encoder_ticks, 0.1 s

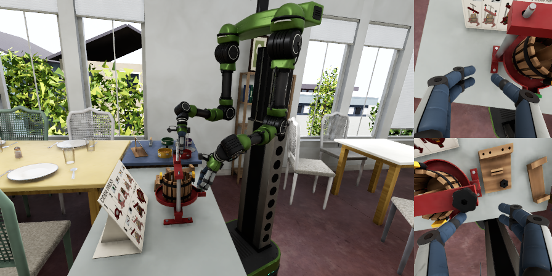R joints -7 -9 112 33 -81 122, 425 -124 994, -1 -2 -100, -42 -91 2, 57, tips 0 -39 145, 12 35 146, -12 36 147. L joints 14 -9 97 45 -89 46, 481 208 941, 48 -11 -87, -31 -95 -5, 27, tips 0 23 145, 12 -22 147, -12 -21 146. Torso joints 819. Base. Camera 900 920 1386, -51 -82 -27, -86 51 5
1974,1940,3318,2423,1125,3439,57,0,-39,145,12,35,146,-12,36,147,2207,1951,3156,2565,1033,2567,27,0,23,145,12,-22,147,-12,-21,146,819,0,0,2048

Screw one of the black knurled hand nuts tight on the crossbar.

1984,2026,3232,2492,945,3198,58,0,-38,145,12,36,146,-12,36,147,2207,1951,3156,2566,1032,2566,28,0,23,145,12,-23,146,-12,-22,146,819,0,0,2048
